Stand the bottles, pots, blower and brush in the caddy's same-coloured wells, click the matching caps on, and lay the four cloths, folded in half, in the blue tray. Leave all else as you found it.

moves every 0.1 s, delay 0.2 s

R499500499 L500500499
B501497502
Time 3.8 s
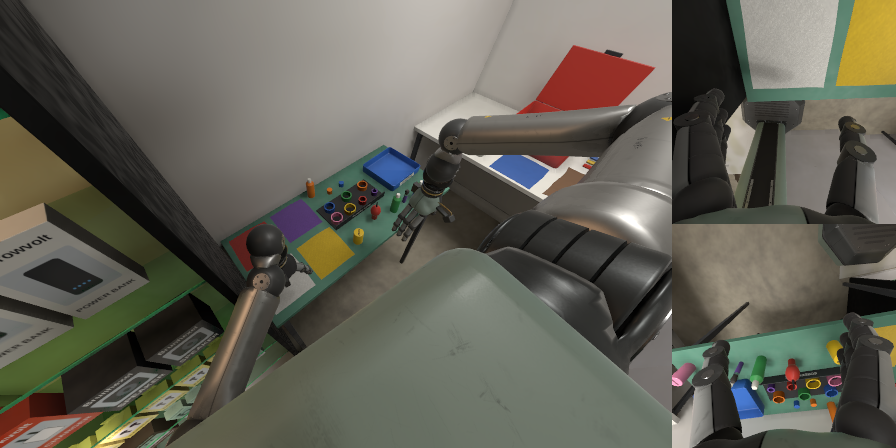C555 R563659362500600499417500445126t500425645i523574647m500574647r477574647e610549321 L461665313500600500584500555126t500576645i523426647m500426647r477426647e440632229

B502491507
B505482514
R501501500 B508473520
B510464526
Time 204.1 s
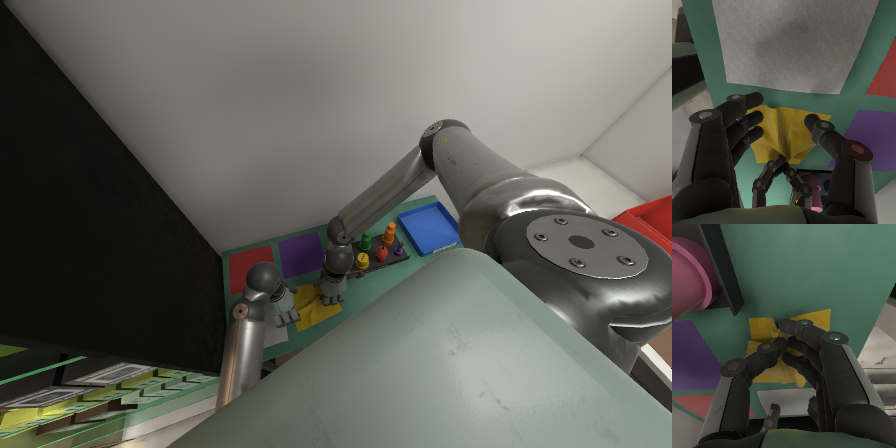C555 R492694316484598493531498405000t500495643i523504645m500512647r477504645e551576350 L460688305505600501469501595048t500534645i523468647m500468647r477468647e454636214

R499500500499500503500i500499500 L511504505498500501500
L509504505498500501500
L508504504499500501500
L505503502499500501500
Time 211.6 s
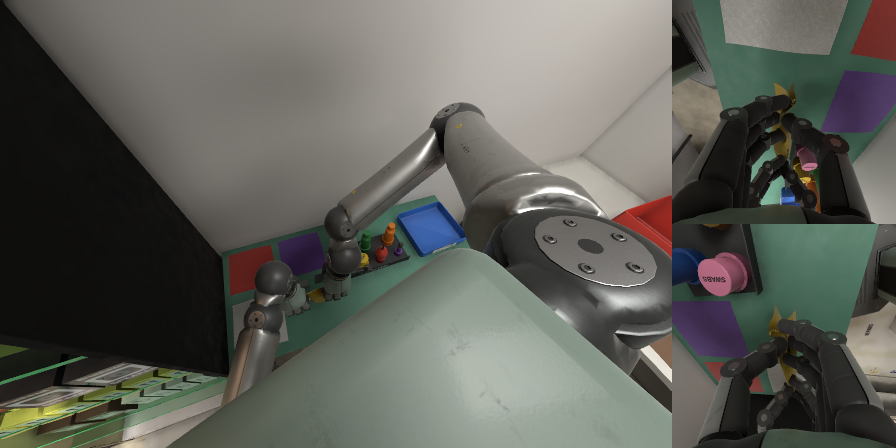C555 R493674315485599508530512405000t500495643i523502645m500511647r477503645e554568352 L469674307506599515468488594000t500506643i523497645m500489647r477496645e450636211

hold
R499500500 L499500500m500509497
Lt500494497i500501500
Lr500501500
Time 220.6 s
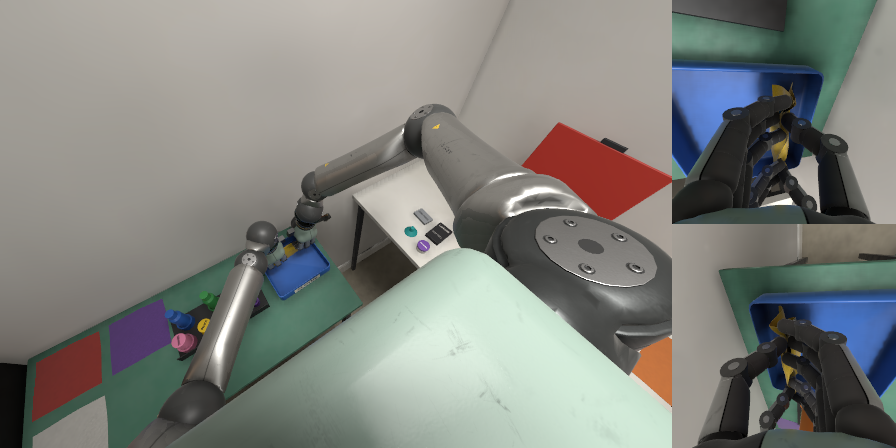C555 R466684361476596516554527420000t500495643i523502645m500511647r477503645e544569351 L444685346488596525443472577000t500506644i523499645m500489648r477497645e439627241

R505505491499500498500 L505505491499500499500
R505505492499499498500e495500500 L505505491499500499500
R505505492499499498500 L505505492498500499500
R505505492498500499500 L504506492498500499500
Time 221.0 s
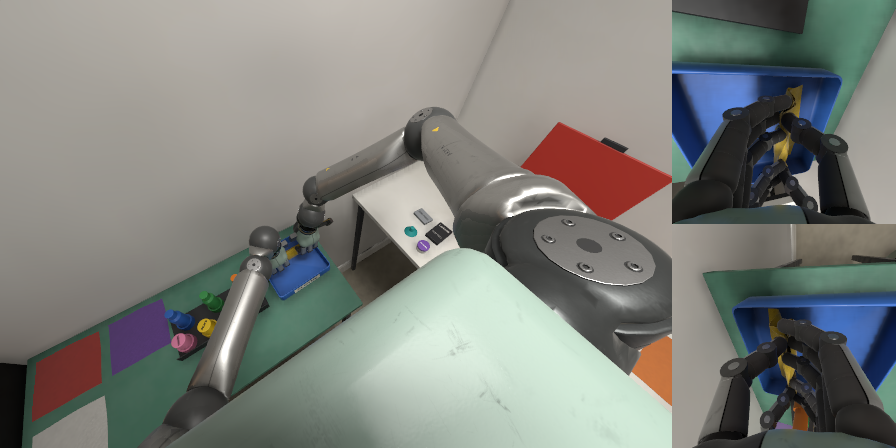C555 R468687359477596515554525420000t500495643i523502645m500511647r477503645e544570351 L446687343489597523442475578000t500506644i523499645m500489648r477497645e441628239

R505506491498500499500 L505506492499500498500
R506506492499500499500 L505505491499500499500
R505505491499500498500 L505505491499500499500e499500499
R505505491499500498500 L505505491498500499500e498500499
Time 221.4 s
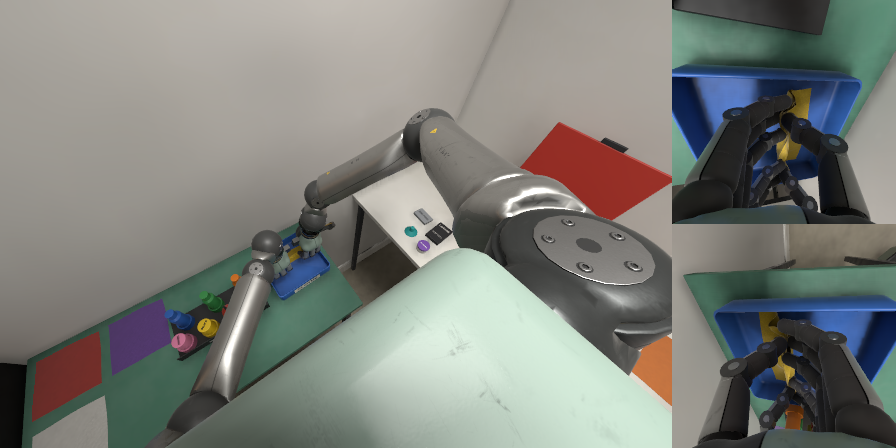C555 R471690355479597512555522420000t500495643i523502645m500511647r477503645e544571351 L449690339491597521442478578000t500506644i523499645m500489648r477497645e442629237

R505506492499500499500 L504506491498500499500e500501499
R506506492499500499500 L504506492499500499500e502501498
R505504493499500499500 L504505493499500499500e502500499
R503503494499500499500 L504503493499500499500
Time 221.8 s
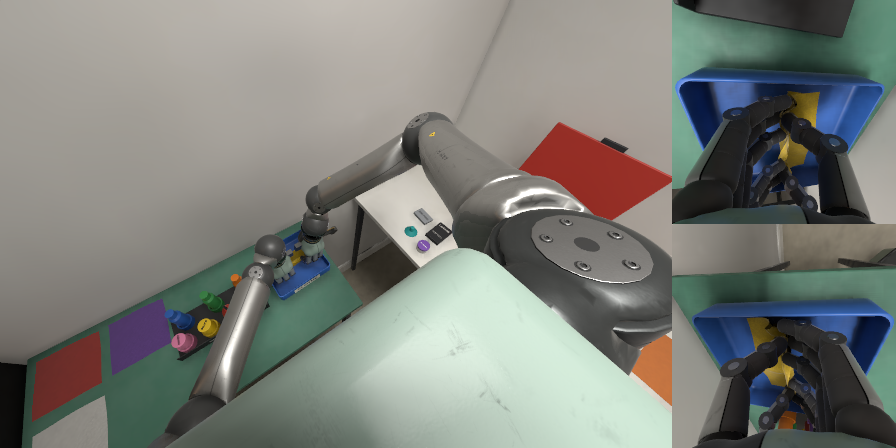C555 R474693352481598510556519419000t500495643i523502645m500511647r477503645e544573351 L452693336492598518442481579000t500506644i523499645m500489648r477497645e442630236

R502502496 L502502495499500499500
hold
hold
hold
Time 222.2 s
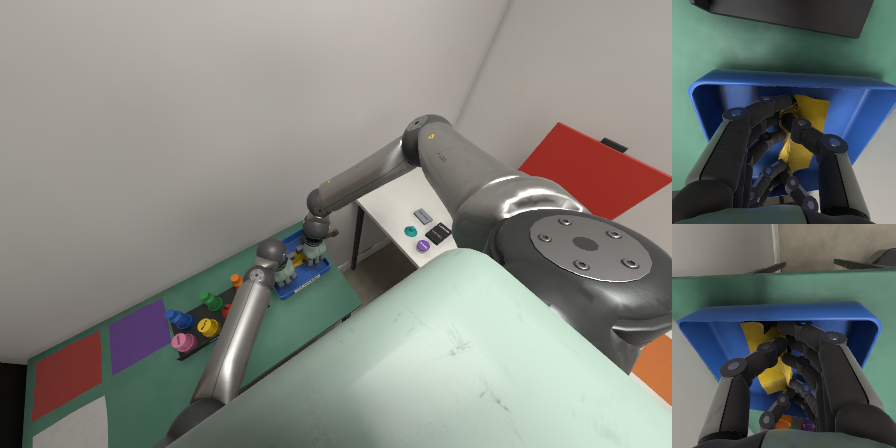C555 R475694350482598509556518419000t500495643i523502645m500511647r477503645e544574350 L453694334494598517442483579000t500506644i523499645m500489648r477497645e442630235

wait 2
Le494498504
Le490497506
Le490497507
Le491496507
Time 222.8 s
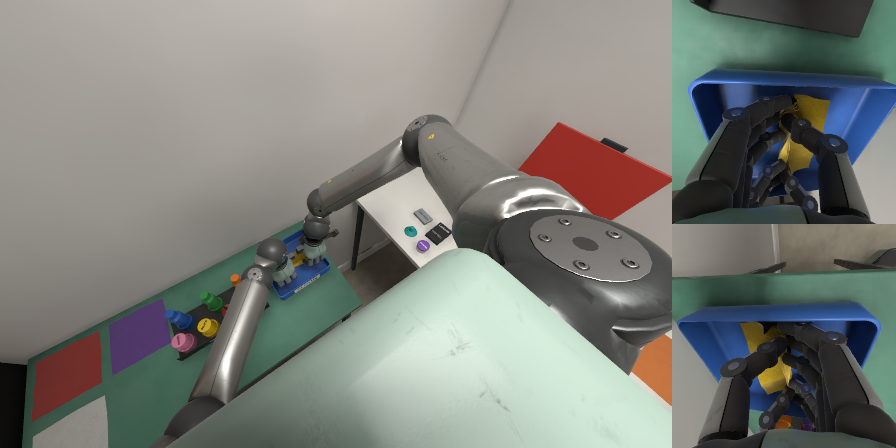C555 R475694350482598509556518419000t500495643i523502645m500511647r477503645e544574350 L453694334494598517442483579000t500506644i523499645m500489648r477497645e442630235

Le491495508
Le491495509
R500499498499499499500t500503498i500502500m500493498r500502500 L500499498499500499500t500495497i500498500m500508497r500499500
R501499497t500495500i500509501m500500499r500508501 L500499498498500498500t500504500i500491501m500501498r500492501
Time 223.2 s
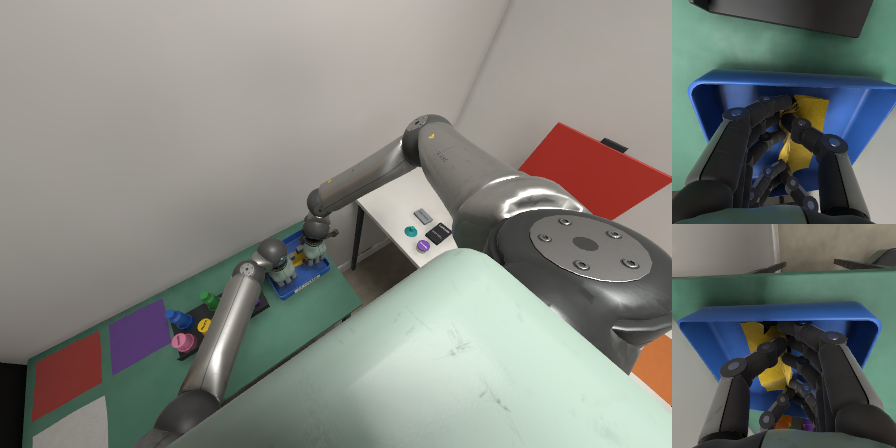C555 R475694350482598509556518419000t500495643i523502645m500511647r477503645e544574350 L453694334493598517442482579000t500506644i523499645m500489648r477497645e437629238

R501498497498500498500t500487502i500515502m500506500r500514502 L501499497498500498500t500513501i500484502m500494499r500485502e503497506
R502498497498500498500t500485502i500515502m500508500r500514502 L502498497498500498500t500514502i500484502m500492499r500485502e501497507
R500497497498500499500m500508500 L502497498t500513501m500492500r500489501
R501497496 L502496497499500499500t500507501r500495500
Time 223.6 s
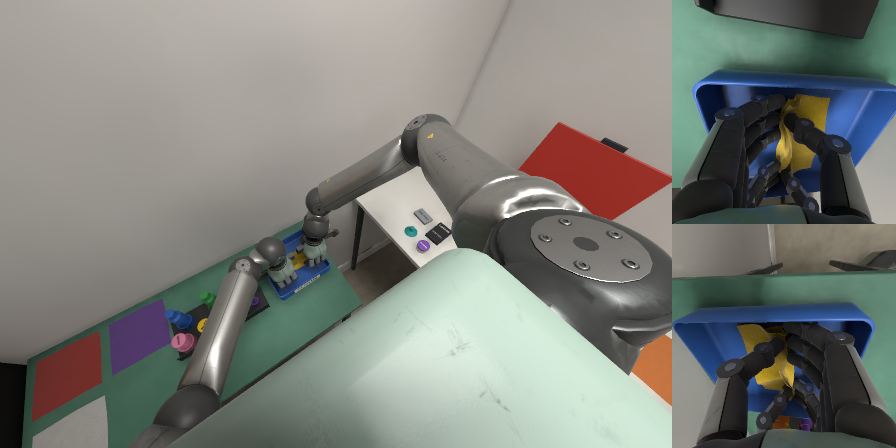C555 R475694349484599506557514419007t500489644i523512646m500513647r477512646e543573350 L453694334496599514441486580006t500511644i523489646m500487647r477488646e437628239

R502494496499500499500t500497500m500502500 L502494496t500503500
R503492495 L502492496
R502491495 L502491495
R502491495 L503491495
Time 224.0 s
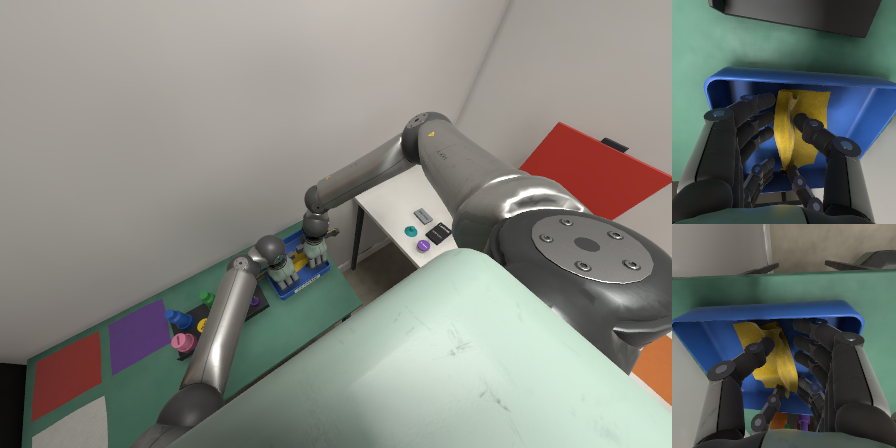C555 R476692348486599505557512419022t500480645i523519647m500519647r477519647e543573351 L454692333497599513441487580022t500520645i523481647m500481647r477481646e438628240

R501493496 L502493496e501498503
R501496498 Le495494509
Le491492514
Le489491516
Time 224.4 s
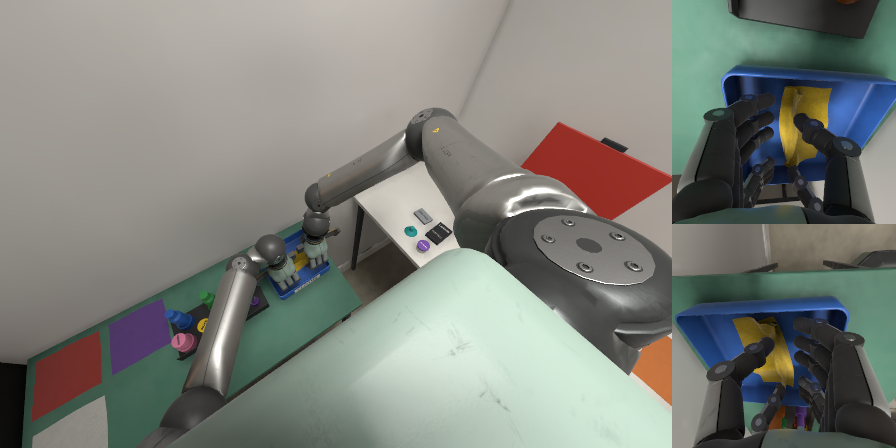C555 R477690347486599505557512419022t500480645i523519647m500519647r477519647e545571351 L455690331497599513441487580022t500520645i523481647m500481647r477481646e440628239

Le487489517
Le486488517
Le484486518
Le483485518
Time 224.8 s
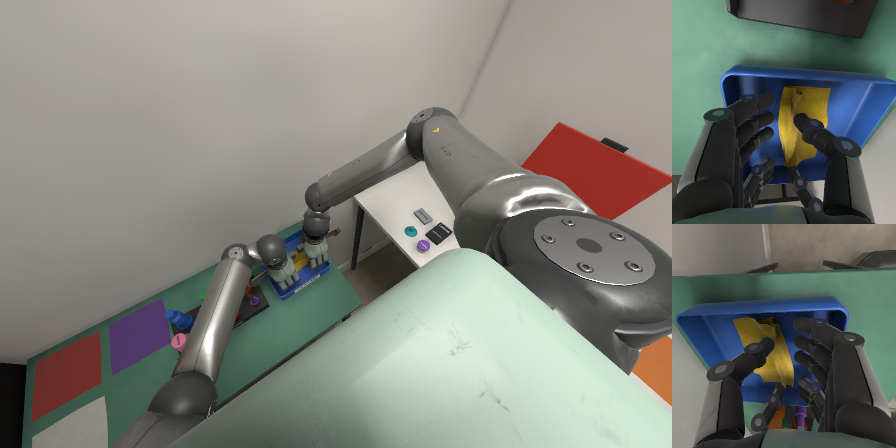C555 R477689347486599504557512419022t500480645i523519647m500519647r477519647e545571351 L455690331497599513441487580022t500520645i523481647m500481647r477481646e435625244

L500499499e482483518
Le482482518
Le482481518
Le483480517
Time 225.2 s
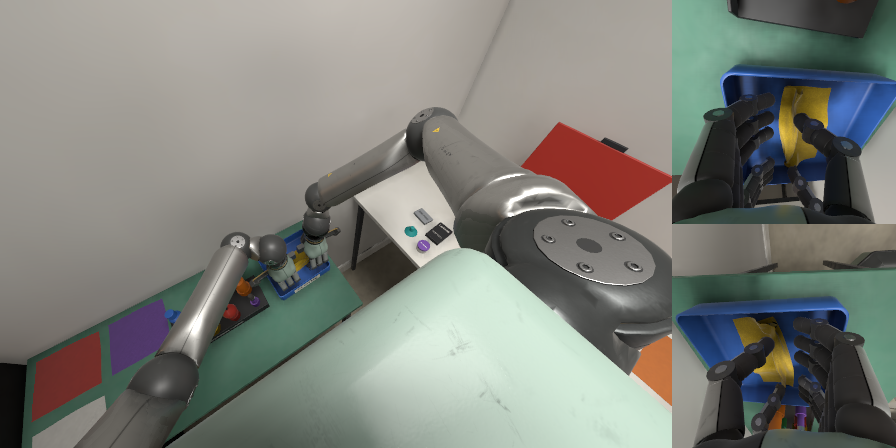C555 R477689347486599505557512419022t500480645i523519647m500519647r477519647e545571351 L455690331497599514441487580022t500520645i523481647m500481647r477481646e427619251

Le484478517
Le485478517
Le487477517
Le488476517
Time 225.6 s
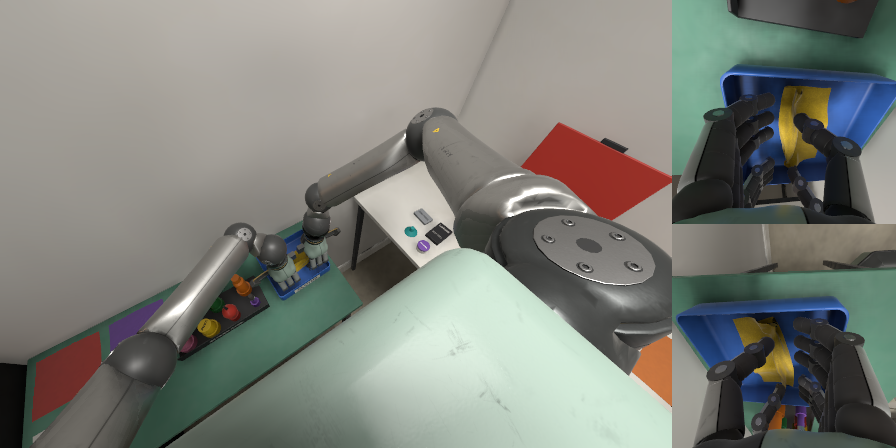C555 R477690347486599505557512419022t500480645i523519647m500519647r477519647e545571351 L455690331496599513441487580022t500520645i523481647m500481647r477481646e420611257

Le490475517
Le492475517
Le495474517
Le497473517
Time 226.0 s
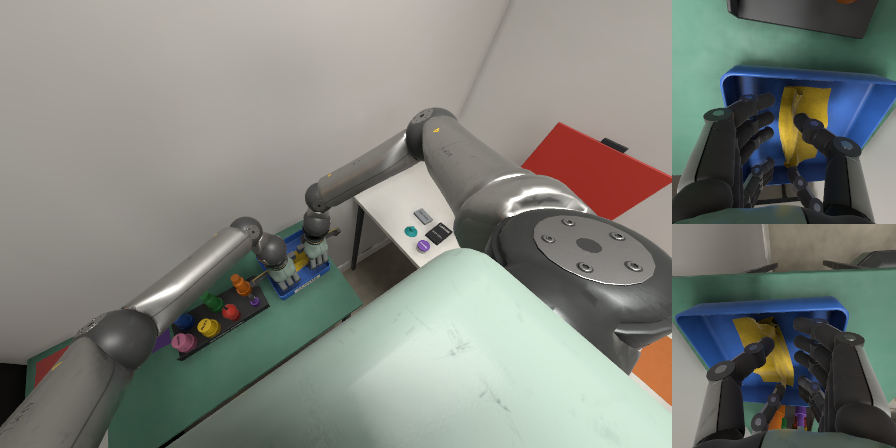C555 R477690347486599505557512419022t500480645i523519647m500519647r477519647e545571351 L455690331497599514441487580022t500520645i523481647m500481647r477481646e414601264

Le499473517
L499499498e501473516
Le503473516
R500497499t500497500i500502500m500502500r500502500 L500497498t500503500i500498500m500498500r500498500e504475514
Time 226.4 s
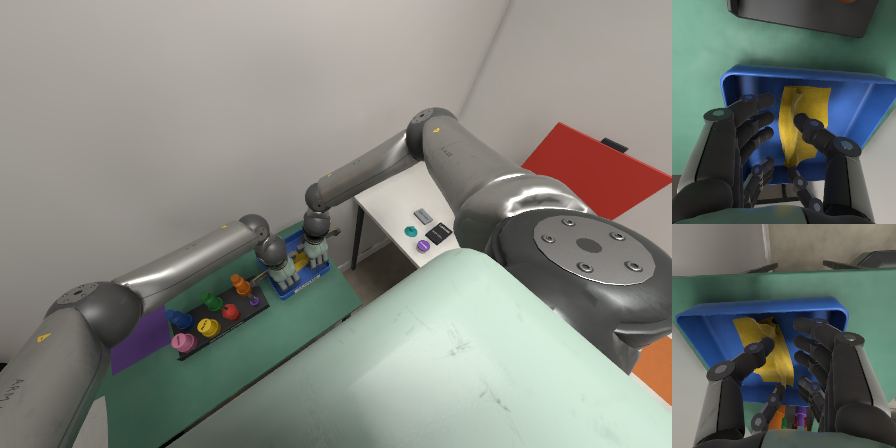C555 R477690347486599504557512419022t500480645i523519647m500519647r477519647e545571351 L455690331497599513441487580022t500520645i523481647m500481647r477481646e412590271

R501493498t500494500i500506500m500506500r500506500 L500492497t500506500i500494500m500494500r500494500e501483508
R501487496t500491500i500509500m500509500r500509500 L501486496t500509500i500491500m500491500r500491500
R502481495501500501500t500489500i500511500m500511500r500511500 L502482495t500511500i500489500m500489500r500489500
R502477495t500491500 L503478495t500509500
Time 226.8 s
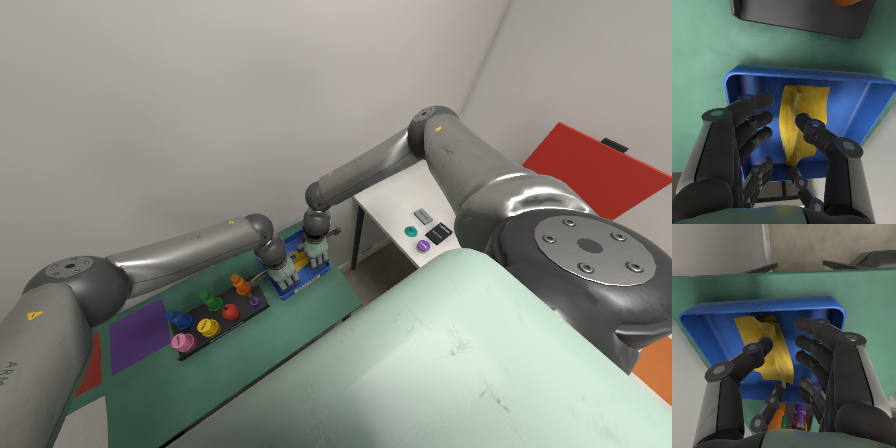C555 R477688346486599504557512419028t500477645i523522647m500522647r477522647e546570351 L455688331497599513441487580028t500523645i523478647m500478647r477478647e412579276

R503475495500500501500 L502475495501500500500
R503475495 L502475495
R503479496 L503478496501500500500r500499500
R502482497500500501500 L502482496
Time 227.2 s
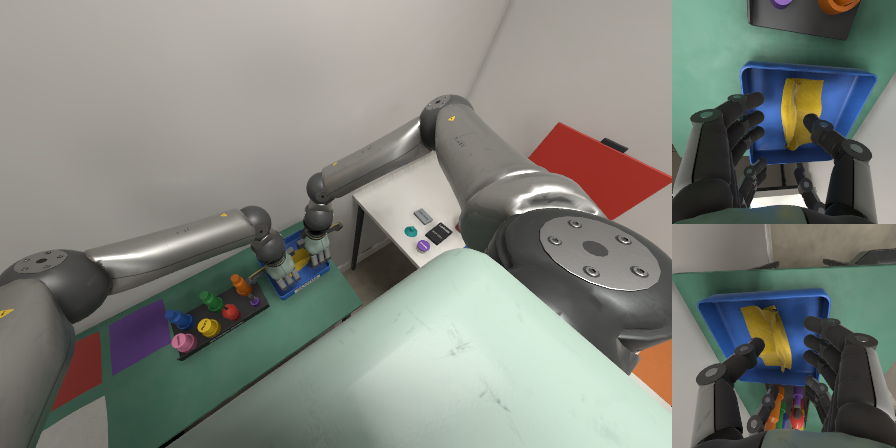C555 R478678345484599505557513419046t500467645i523531647m500531647r477531647e550565352 L456678329497599514441487580046t500533645i523469647m500469647r477469647e409575276

R501487497 L501488497e497490501
R501491497 L500491498e499490502
Le500494501
R500499499
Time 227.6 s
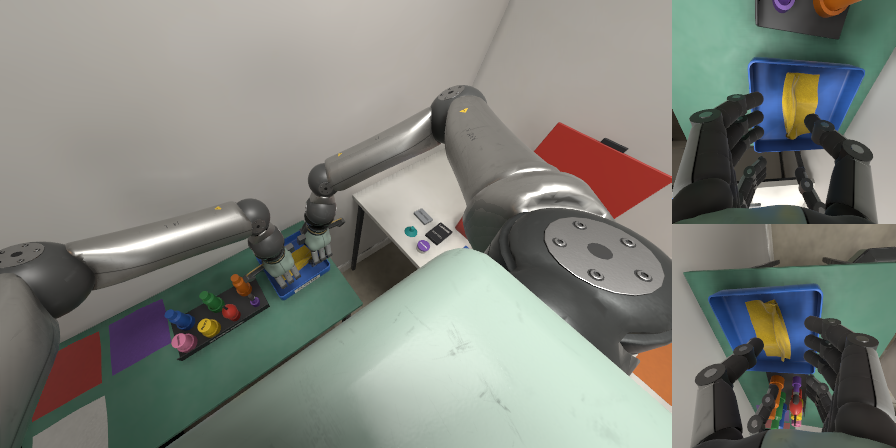C555 R479671344483598505557514419048t500466645i523532647m500532647r477531647e554561352 L457672328497599515441486580047t500534645i523468647m500468647r477468647e406570277

hold
hold
R498501501t500503500i500497500m500497500r500497500 L498501501500500499500t500497500i500503500m500503500r500502500
R495504504500500499500t500506500i500494500m500494500r500493500 L496504504t500494500i500507500m500506500r500506500
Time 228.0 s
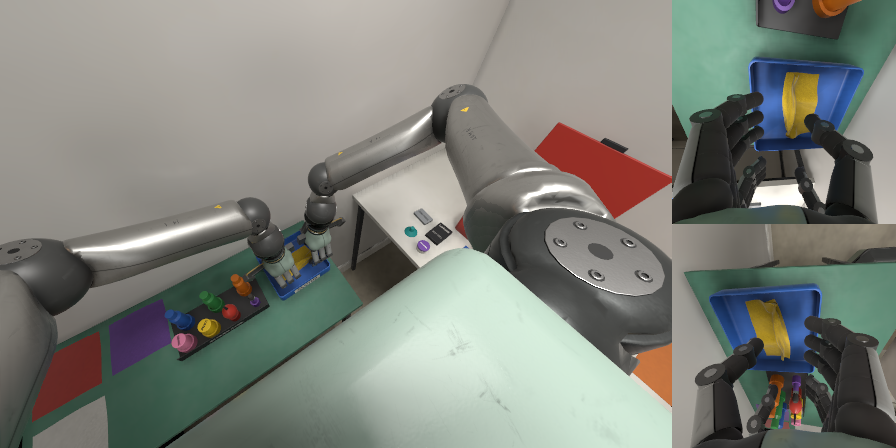C555 R479671344483598505557514419048t500466645i523532647m500532647r477531647e554561352 L457671328497599515441486580047t500534645i523468647m500468647r477468647e407569277

R493508507499500498500t500509500i500491500m500490500r500490500 L493507507499500499500t500491500i500510500m500509500r500509500
R491510510499500498500t500511500i500489500m500489500r500489500e483502501 L491510510498500499500t500489500i500511500m500511500r500511500
R488513514499500498500t500512500i500488500m500488500r500489500 L488513514498500498500t500488500i500511500m500512500r500512500
R486515518498499497500t500505500i500495500m500494500r500494500 L486515516498501498500t500495500i500506500m500505500r500505500
